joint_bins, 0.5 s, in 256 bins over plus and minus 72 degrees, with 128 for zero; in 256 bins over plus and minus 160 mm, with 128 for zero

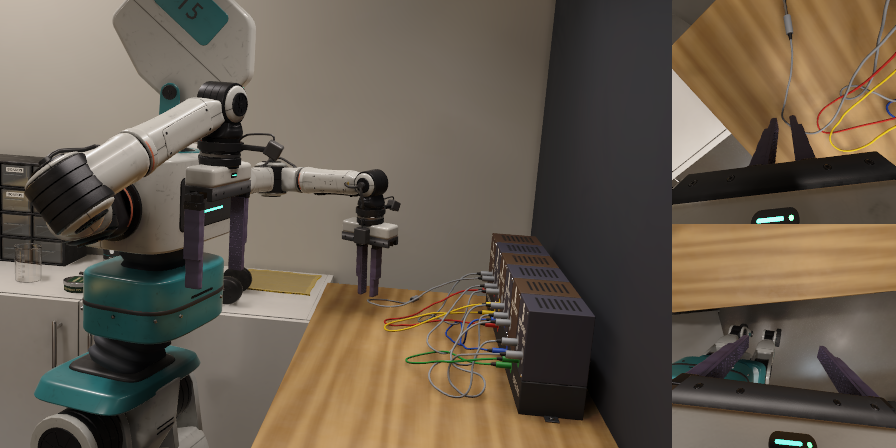R joints 113 57 -71 129 -55 110 -100, 280 -221 244, 0 0 -100, 0 -100 0, 128. L joints 120 99 -117 118 -97 96 -86, 319 487 56, 2 7 -100, 96 -27 0, 22. Torso joints 388. Base. Camera 849 -1320 552, -32 93 -18, 94 34 6

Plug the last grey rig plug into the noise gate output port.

128 128 128 128 128 128 128 255 126 120 137 107 121 131 110 44 128 128 128 128
